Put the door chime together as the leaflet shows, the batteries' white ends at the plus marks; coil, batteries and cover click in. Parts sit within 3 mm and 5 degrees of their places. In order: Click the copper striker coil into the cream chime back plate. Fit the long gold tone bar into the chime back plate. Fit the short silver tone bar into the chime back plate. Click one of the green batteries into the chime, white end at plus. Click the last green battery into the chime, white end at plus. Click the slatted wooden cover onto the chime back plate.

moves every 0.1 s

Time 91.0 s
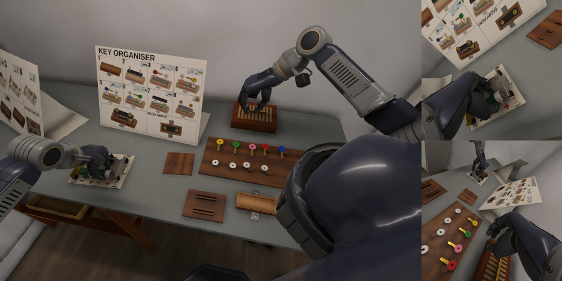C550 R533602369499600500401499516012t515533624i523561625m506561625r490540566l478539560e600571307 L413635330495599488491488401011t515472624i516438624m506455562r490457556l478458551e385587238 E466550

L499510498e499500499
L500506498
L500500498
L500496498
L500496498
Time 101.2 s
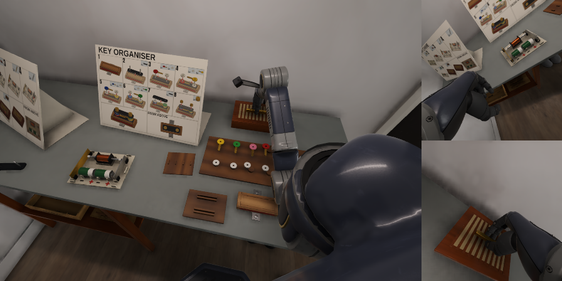C550 R546628398500600500520500598004t515536625i525555626m506555625r490542556l478541551e553621310 L360604293495599487491486401018t515476624i515430625m507456574r490460566l479461559e377574204 E466550

Re475504502
Re475502502
Re475501502
Re475500502
Re475499503
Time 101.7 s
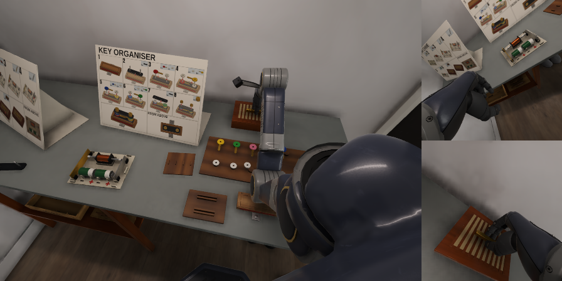C550 R546628398500600500520500598004t515536625i525555626m506555625r490542556l478541551e539622310 L360604293495599487491486401018t515476624i515430625m507456574r490460566l479461559e377574204 E466550

Re475498503
R501494497e480496504
R502481493e490494508
R503465490
R502452486
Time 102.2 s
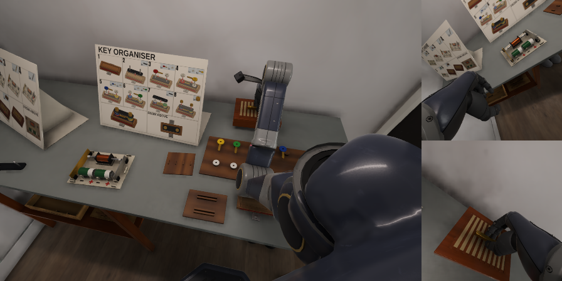C550 R547620396500600500520500598004t515536625i525555626m506555625r490542556l478541551e531619314 L360604293495599487491486401018t515476624i515430625m507456574r490460566l479461559e377574204 E466550

R503445484
R504443483i496488495m500491496r500501499l500501500
R503445484500499500500
R503450485
R504453487e479464524
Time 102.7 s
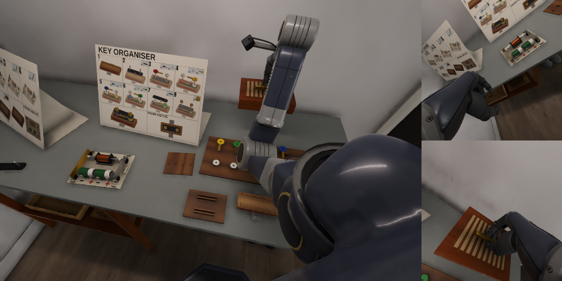C550 R548591387500600501519499598004t514536625i523555626m507556626r490543556l478542551e532606327 L360604293495599487491486401018t515476624i515430625m507456574r490460566l479461559e377574204 E466550

R502451486501500500500e443447522
R497448483e432433516
R485451479499499499500e438435504
R471458477499499499500e445447491
R458472479500499499500e445464476
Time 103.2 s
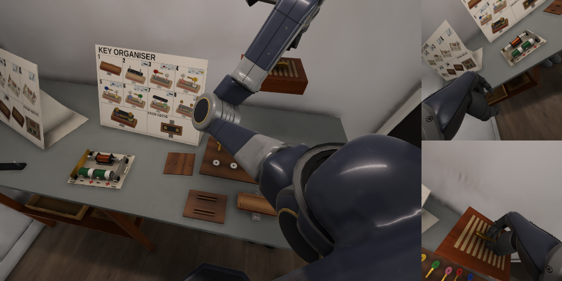C550 R542565378499600501518499598004t514536625i523555626m507556626r490543556l478542551e501575332 L360604293495599487491486401018t515476624i515430625m507456574r490460566l479461559e377574204 E466550

R449486481e441478461
R445495482e442484450
R444498483500499500500e447486442
R444500484e455487437
R444502484501499499500t504521492i498489495e465491436
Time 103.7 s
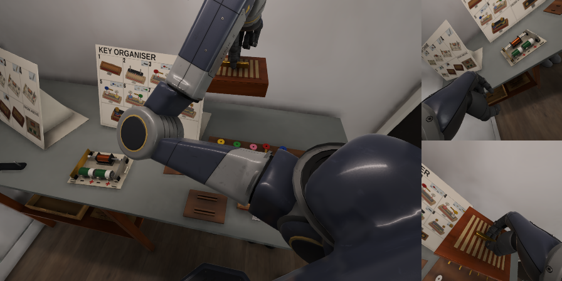C550 R512562368500600502517498599004t514536625i523555626m507556626r490543556l478542551e472565304 L360604293495599487491486401018t515476624i515430625m507456574r490460566l479461559e377574204 E466550

R445504484e478505448
R445507484e488516460
R446511485500499500500e493520466
R447515485e496522468
R448518484500499501500e499521472
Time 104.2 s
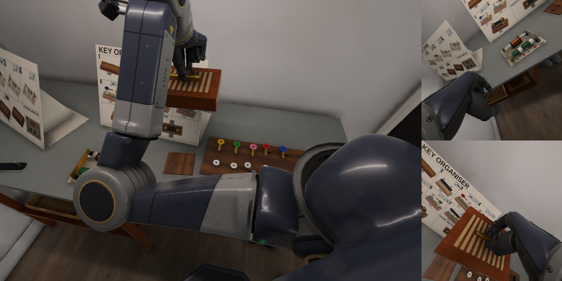C550 R481567359501600503515497599004t515536625i523555625m507556626r490543556l478542551e464572281 L360604293495599487491486401018t515476624i515430625m507456574r490460566l479461559e377574204 E466550

R449520484e501520474
R450523485e503520478
R451526486500499500500e504519480
R453528486501499500500e504516482
R454529486t503521492i498489496m498490495e504513485
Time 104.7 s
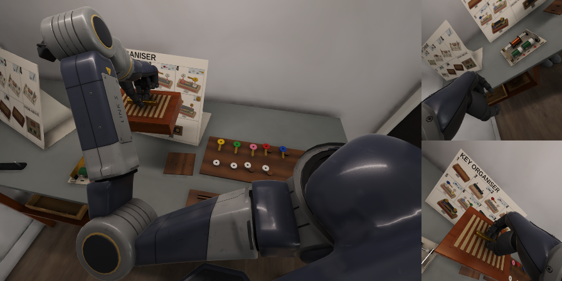C550 R452581351501600504514496599004t515536625i523555625m507556626r490543556l478542551e466583268 L360604293495599487491486401018t515476624i515430625m507456574r490460566l479461559e377574204 E466550

R454530486500499501500
R454531487
R454531487
R454530486501499501500
R458531487
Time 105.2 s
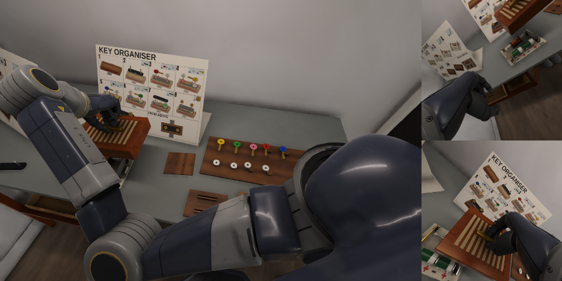C550 R425599344501600505513495599004t515536625i523556626m505555626r490543556l478542551e468588264 L360604293495599487491486401018t515476624i515430625m507456574r490460566l479461559e377574204 E466550

R466534490
R479531494
R492525497
R500514499
R502504499
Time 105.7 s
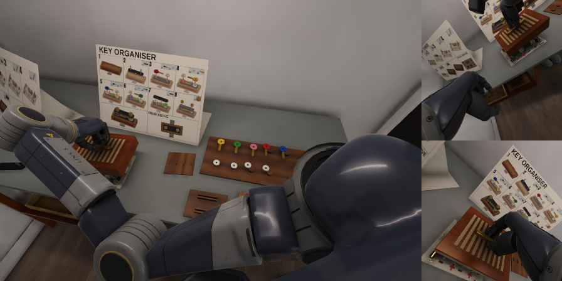C550 R414614341501600505512495599004t515536625i523556626m505555626r490543556l478542551e470591265 L361604293495599487491486401018t515476624i515430625m507456574r490460566l479461559e377574204 E466550

hold
Rt502520492
hold
hold
R502498501
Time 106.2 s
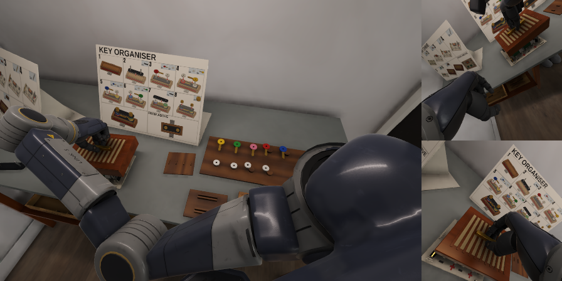C550 R414615341500600505512495599004t514536624i523555626m505555626r490543556l478542551e470591265 L360604293495599487491486401018t515476624i515430625m507456574r490460566l479461559e377574204 E466550

R503498501
hold
hold
R493501494499499500500
R486504490498499500500
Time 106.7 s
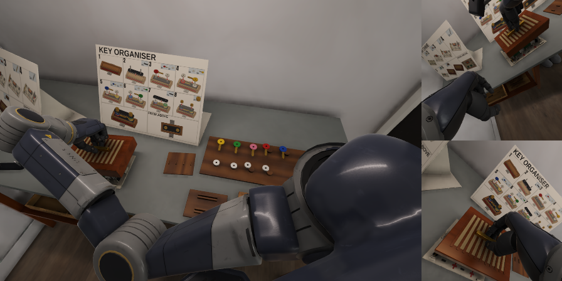C550 R412615339500600504511496599004t514536624i523555626m505555626r490543556l478542551e469591266 L360604293495599487491486401018t515476624i515430625m507456574r490460566l479461559e377574204 E466550

R488509492
R494513495499500501500
R499515498
R501515499
R502509499
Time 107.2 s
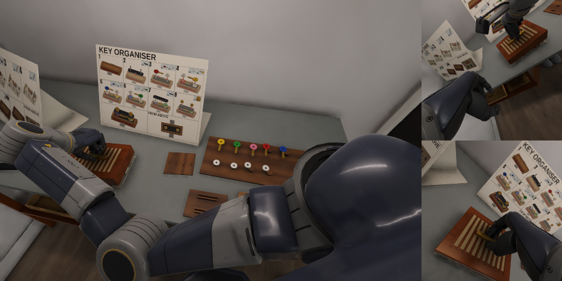C550 R409623337500600502511498599004t514536624i523555626m505555626r490543556l478542551e470592266 L360604293495599487491486401018t515476624i515430625m507456574r490460566l479461559e377574204 E466550

hold
hold
R501503500
R501507500
R502508500
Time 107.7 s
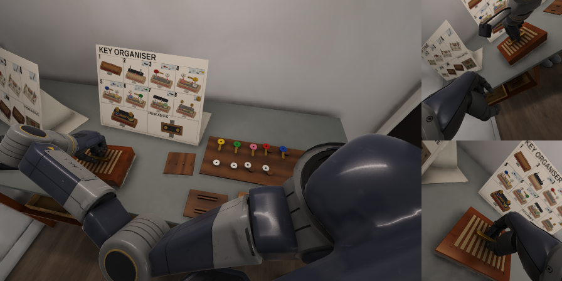C550 R409625337500600502511498599004t514536624i523555626m505555626r490543556l478542551e470593266 L360604293495599487491487401018t515476624i515430625m507456574r490460566l479461559e377574204 E466550

R502508500
R502505500
hold
Rt501520493
hold
R502504500
R502508500
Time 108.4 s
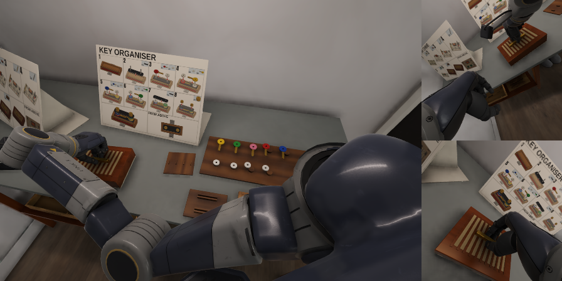C550 R409626338499600503512497599004t514536624i523555626m505555625r490543556l478542551e471594267 L360604293495599487491487401018t515476624i515430625m507456574r490460566l479461559e377574205 E466550

R502513500
R502518499
R502522499t503521492
R502522500
R502521500
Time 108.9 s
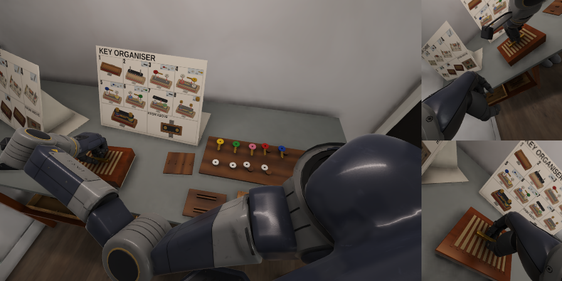C549 R407627339498600503512497599004t514536624i523555626m505555625r490543556l478542551e470594268 L360604294494599487491487401018t515476624i515430625m507456574r490460566l479461559e376574206 E466550

R502514500
R502505500
R502498500
R502492499e498495497
R502491499
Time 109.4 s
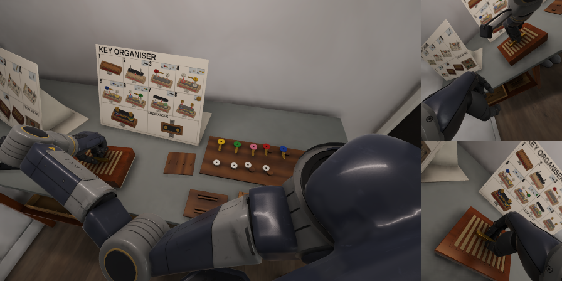C550 R409626337500600502512498599005t514535624i523555626m505555625r490543556l478542551e471593266 L360604293495599487491486401018t515476624i515430625m507456574r490460566l479461559e377574204 E466550

hold
R502495499501500500500
hold
hold
hold
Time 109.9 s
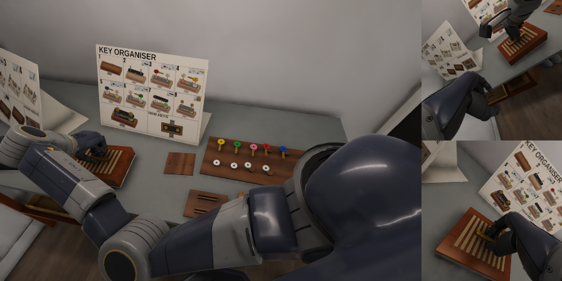C550 R409625337500600503512497599005t514535624i523555626m505555625r490543556l478542551e470593266 L361604293495599487491486401018t515476624i515430625m507456574r490460566l479461559e377574204 E466550

hold
R502497499
R502498499t502517494i499492497m500493496
R502502499t501507498i500497499m500497499
R502505500t500499500i500501500m500501500
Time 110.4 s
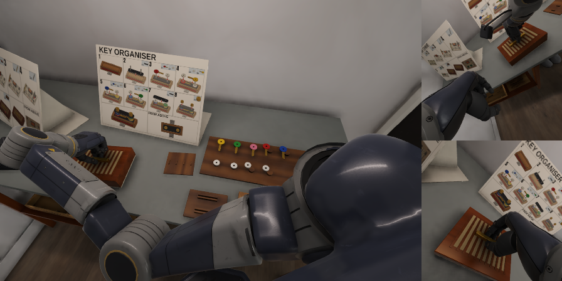C550 R409626337500600503511497599006t514535624i524555626m506556626r490543556l478542551e471593266 L361604293495599487491486401018t515476624i515430625m507456574r490460566l479461559e377574204 E466550

R502504500t500498500i499502500m500502500
Rt500497500i500503500m500503500
Rt500496500i500504500m500504500
Rt500492500i500509500m500508500r500499502l500500502
Rt501491500r500498506l501498505
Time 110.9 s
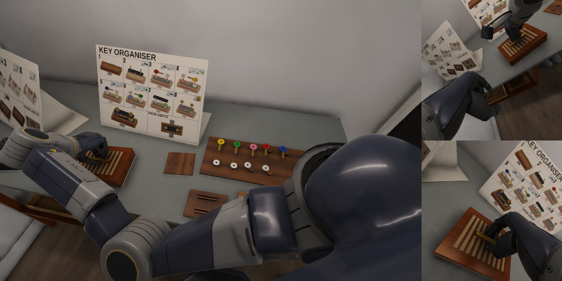C550 R409627338500600503512497599016t514531624i523562626m506562626r490542557l478542552e471593266 L360604293495599487491486401018t515476624i515430625m507456574r490460566l479461559e377574204 E466550

R501501499t501491500i500505500r500499504l500499503
Rm501502500r500499507l501498505
R501499499t501495501l501499504
R501487499r500499505
R502472499r500500502
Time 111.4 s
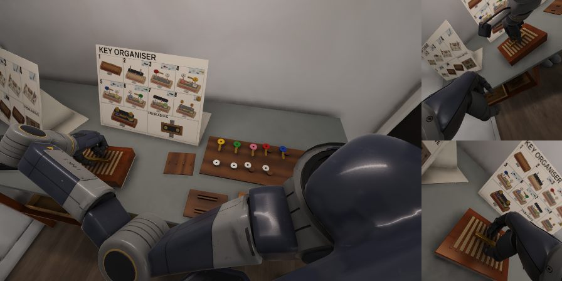C550 R409623337500600503511497599028t516523625i523565626m506566626r490540565l479539559e470592266 L360604293495599487491486401018t515476624i515430625m507456574r490460566l479461559e377574204 E466550

R504463497t500504500r500500501l500500501
R506461494t499505500
R511463488e496488489
R517465482
R522469475t500501500
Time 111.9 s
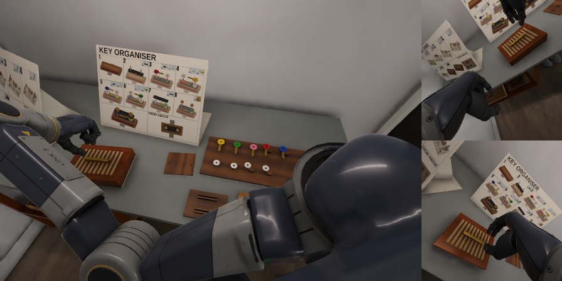C550 R414603331500600503511497599023t515528625i523565626m507566626r490540566l479539559e468587261 L360604293495599487491486401018t515476624i515430625m507456574r490460566l479461559e377574204 E466550

R525473471
R526476470
R526477471
R522482476e504500482
R517487482e503496483
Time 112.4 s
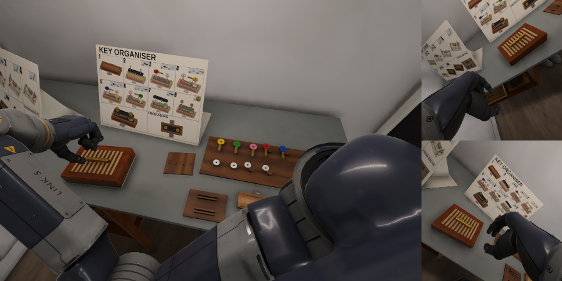C550 R427591316499600503511497599023t515528625i523565626m507566626r490540566l479539559e471589250 L360604293495599487491486401018t515476624i515430625m507456574r490460566l479461559e377574204 E466550

R510492490e501495489
hold
hold
R501500500
hold
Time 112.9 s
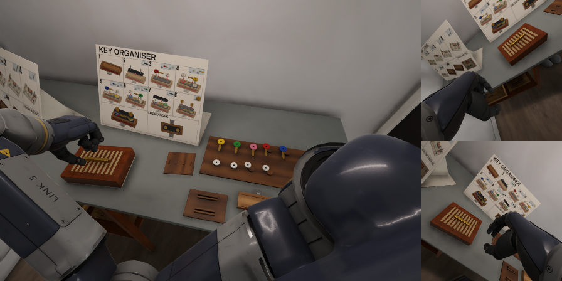C550 R428589314500600503512497599023t515528625i523565626m507566626r490540566l479539559e472588246 L360604293495599487491486401018t515476624i515430625m507456574r490460566l479461559e377574204 E466550

hold
hold
R501500499
hold
hold
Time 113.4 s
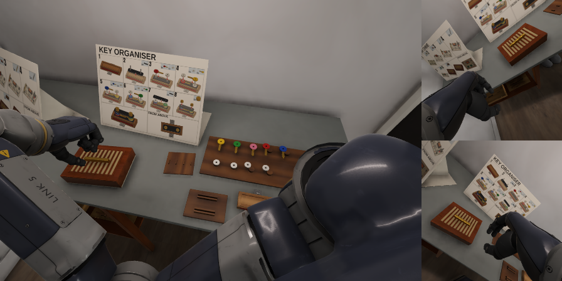C550 R428590314500600503511497599023t515528625i523565626m507566626r490540566l479539559e472588246 L360604293495599487491486401018t515476624i515430625m507456574r490460566l479461559e377574204 E466550

hold
hold
hold
hold
hold
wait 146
done
